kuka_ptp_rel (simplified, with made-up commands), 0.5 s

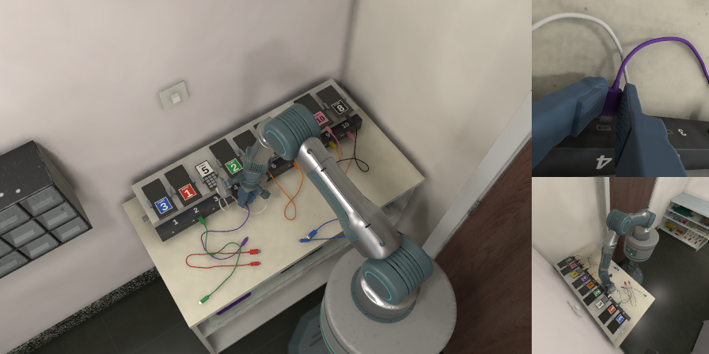R joints -6 63 97 45 22 -36, 582 122 838, 3 27 -96, 1 96 27, 14. Torso joints 346. Base. Camera -120 429 2403, 42 -24 -88, -55 -84 -3

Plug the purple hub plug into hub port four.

PTP_REL {A1 0.08, A2 0.18, A3 -0.21, A4 0.25, A5 -0.16, A6 -0.49}
GRIP(7.7)
